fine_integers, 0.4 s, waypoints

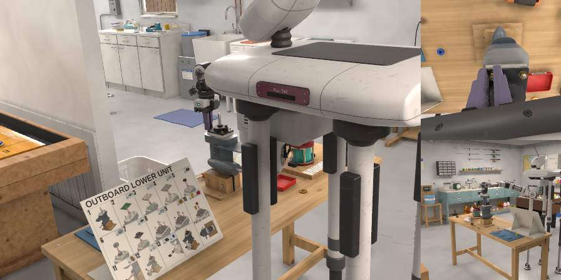R 789 -260 279, 1 0 -100, 25 -97 0, 9. Base. Camera -610 892 858, 73 -60 -33, -65 -75 -7
78884,-25995,27939,31146,3908,84,904,0,0,0

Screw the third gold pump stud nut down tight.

78808,-25949,27844,31150,3961,39,2404,-1,-1,-2
